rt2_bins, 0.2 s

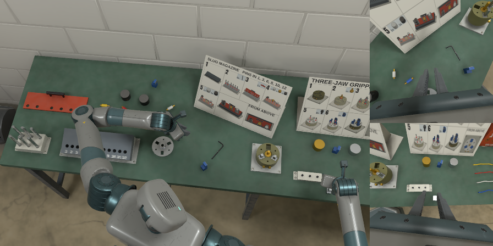R 594 -495 160, 41 9 -91, 20 -98 -1, 36. L 532 172 120, 36 -21 -91, -50 -86 0, 19. Base. Camera -92 -252 1846, 35 23 -91, 46 -89 -5

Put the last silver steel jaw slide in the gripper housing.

0 128 119 112 128 129 137 183 128 128 128 128 128 128 217 128 128 128
